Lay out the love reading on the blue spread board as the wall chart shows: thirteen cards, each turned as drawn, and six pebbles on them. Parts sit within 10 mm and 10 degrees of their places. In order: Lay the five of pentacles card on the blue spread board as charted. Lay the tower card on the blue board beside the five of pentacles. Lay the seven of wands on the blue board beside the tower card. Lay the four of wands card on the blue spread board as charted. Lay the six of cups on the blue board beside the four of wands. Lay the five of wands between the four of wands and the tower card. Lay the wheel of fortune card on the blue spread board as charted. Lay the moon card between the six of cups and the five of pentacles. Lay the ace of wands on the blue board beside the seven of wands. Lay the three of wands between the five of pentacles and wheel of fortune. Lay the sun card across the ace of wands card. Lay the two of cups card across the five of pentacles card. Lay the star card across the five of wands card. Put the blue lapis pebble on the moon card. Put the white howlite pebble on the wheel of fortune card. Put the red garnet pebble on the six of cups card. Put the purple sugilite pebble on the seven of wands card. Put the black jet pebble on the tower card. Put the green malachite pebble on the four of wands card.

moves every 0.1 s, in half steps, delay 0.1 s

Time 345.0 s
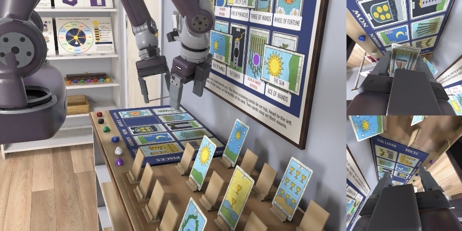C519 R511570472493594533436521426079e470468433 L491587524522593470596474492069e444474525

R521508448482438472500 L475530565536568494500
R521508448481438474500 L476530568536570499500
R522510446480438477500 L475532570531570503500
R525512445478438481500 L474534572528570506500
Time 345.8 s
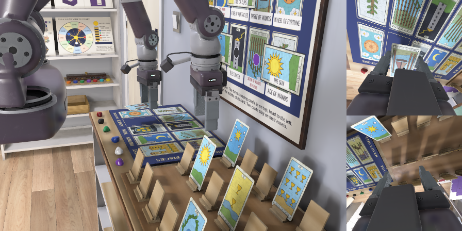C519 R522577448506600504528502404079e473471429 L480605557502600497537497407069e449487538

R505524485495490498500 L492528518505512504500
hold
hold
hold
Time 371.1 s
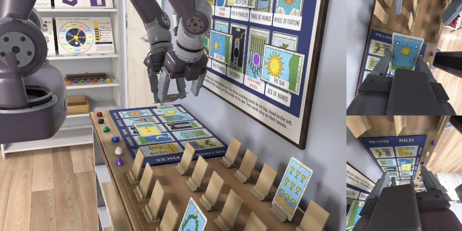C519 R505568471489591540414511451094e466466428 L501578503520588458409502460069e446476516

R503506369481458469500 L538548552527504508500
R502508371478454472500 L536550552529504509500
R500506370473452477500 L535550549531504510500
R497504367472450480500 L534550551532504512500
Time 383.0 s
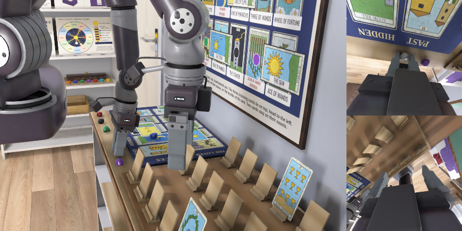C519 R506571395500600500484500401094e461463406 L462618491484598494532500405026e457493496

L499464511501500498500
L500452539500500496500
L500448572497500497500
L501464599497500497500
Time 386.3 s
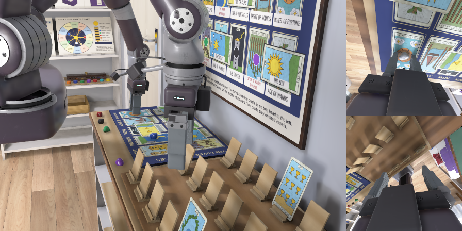C519 R506571395500600500484500401094e460462406 L465616577493600498532500405035e443499552

L443454489
L404464485499498502500
L385480482
L385494482500500504500
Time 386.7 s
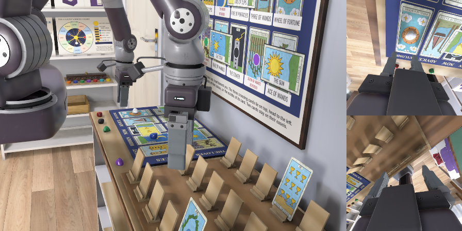C519 R506571395500600500484500401094e460462406 L448607574493600497533500405041e433487551

L409506487
L442512491499500502500
L470508493
hold
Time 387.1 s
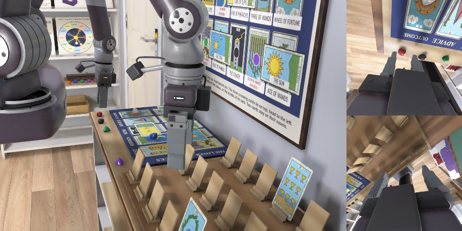C519 R506571395500600500484500401094e461463406 L434609572492600497533500405041e426486552

L496498498
hold
hold
hold
L493506506
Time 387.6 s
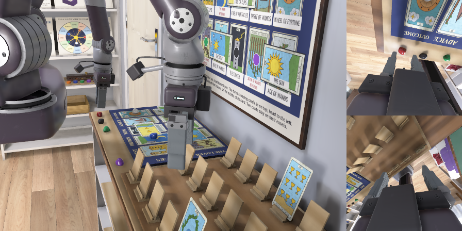C519 R506571395500600500484500401094e461463406 L433609572491600497533500405041e426486552

L489516510
L490524507
L494528499
L496532498
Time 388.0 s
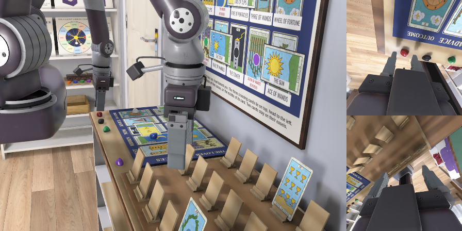C519 R506571395500600500484500401094e461463406 L432614574491600497533500405041e426490555

L496532498
L496522498
L498508499500500500475
hold
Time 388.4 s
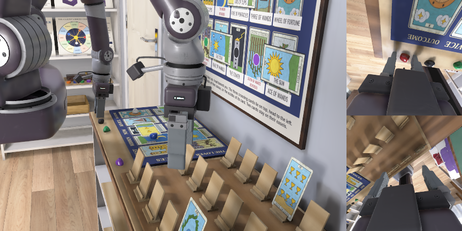C519 R506571395500600500484500401094e461462406 L431619574491600497533500405036e427495557

L498498499
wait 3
L498498499500500500490
hold
hold
L500478496
L508456488501500498500
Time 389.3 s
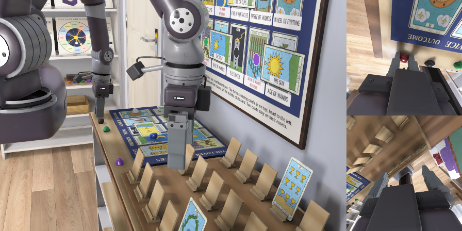C519 R506571395500600499484499401094e461463406 L431618574491599497533500405024e426493556

L530448459503502499500
L555450428
L571468407501500498500
L581484396
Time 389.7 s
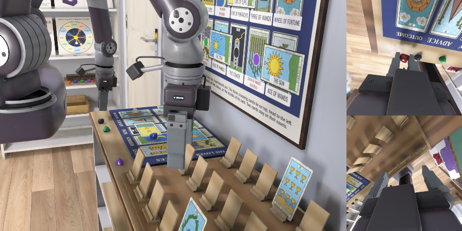C519 R506571395500600499484499401094e461462406 L440608563491600499532502405024e433484544

L581496394499500497500
L581498394
L582500392497500497500
L581500394
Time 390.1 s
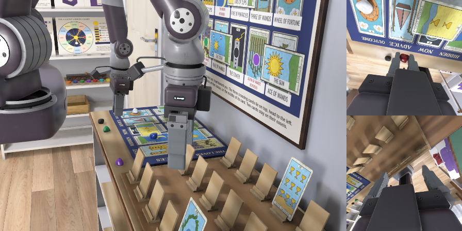C519 R506571395500600499484499401094e461462406 L458607541492600500532503405024e445484527

L584498393
L584498393
L584500393
L584504393495500498500
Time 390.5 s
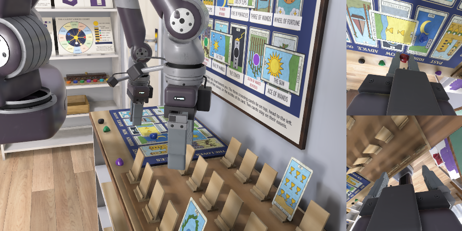C519 R506571395500600499484499401094e460462406 L475607521492600500532503405024e452485514

L577516403
L568530414
L541538448
L516538479
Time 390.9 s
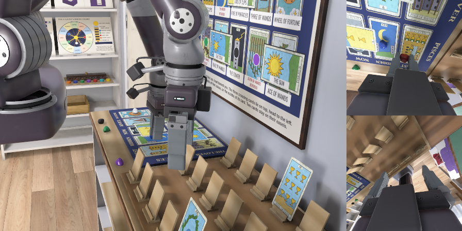C519 R506571395500600499484500401094e460462406 L491610499492600499532501405024e460493501

L502526495
L497510501500500500510
L497502501500500500509
hold
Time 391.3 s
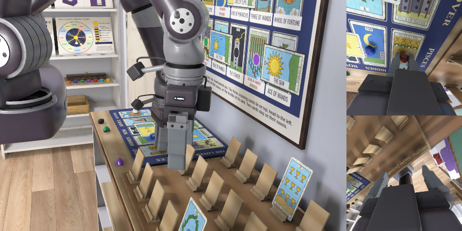C519 R506571395500600500484500401094e460462406 L494616497493600498532500405034e463498499

hold
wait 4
L497498501
L497498503
hold
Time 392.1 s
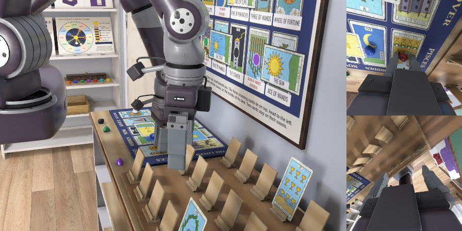C519 R506571395500600500484500401094e460462406 L494616497493600498532500405033e463498499

hold
hold
L493476497
L481454489499500502509
L445454466498500504500
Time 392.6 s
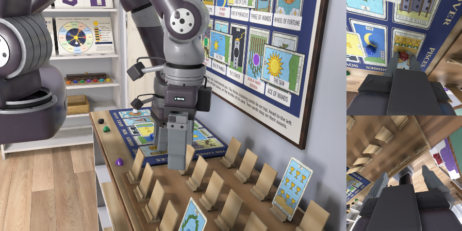C519 R506571395500600500484500401094e460462406 L493613496493600498532500405033e461494499

L411466444498500505500
L393480431498500505500
L393494431497500507500
L416504448
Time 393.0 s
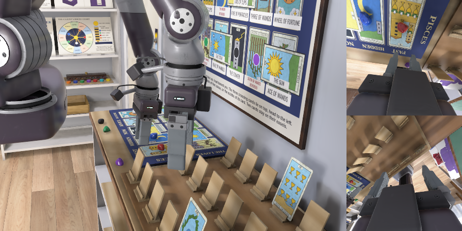C519 R506571395500600500484500401094e461462406 L477607486491600497532500405033e454486492

L442510467498500505500
L470508484
L491502496499500502500
hold
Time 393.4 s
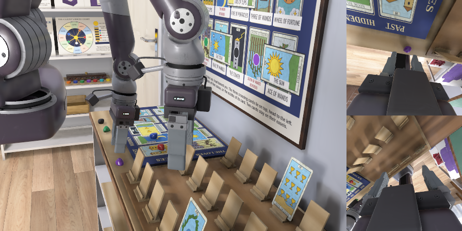C519 R506571394500600500484500401094e461463406 L464608477487599496532500405042e450485486

hold
hold
L501508494
L506516487
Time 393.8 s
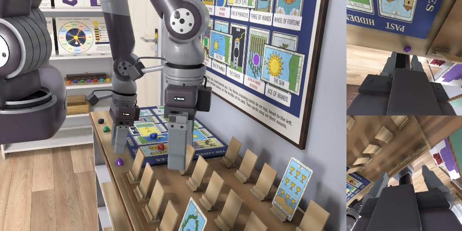C519 R506571395500600500484500401094e461463406 L465609477487599496532500405042e450485486

L503524488
L498528495
L494532499
L493532501
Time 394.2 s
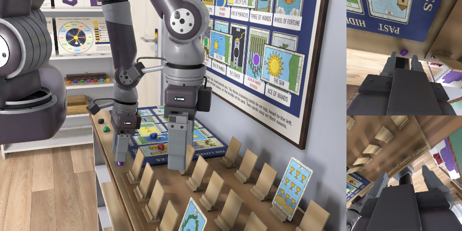C519 R506571394500600500484500401094e461462406 L465615475487599496532501405042e452490484

L496520500
L496508500498500499474
hold
hold
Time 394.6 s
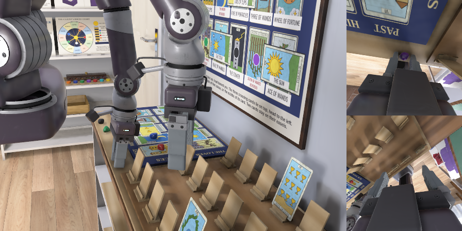C519 R506571394500600500484500401094e461462406 L464619475487599495532500405024e454495483

hold
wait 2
L498480504500500500490
L502460510
L516448538499498497500
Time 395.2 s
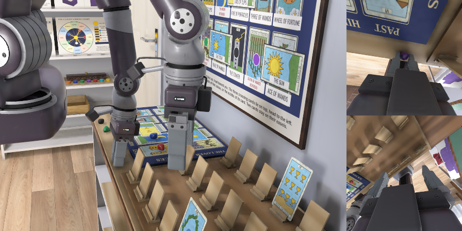C519 R506571394500600500484500401094e461463406 L465616475487599495532500405024e453491485

L527448570
L538464594499500497500
L543484608500500496500
L548496612500500496500
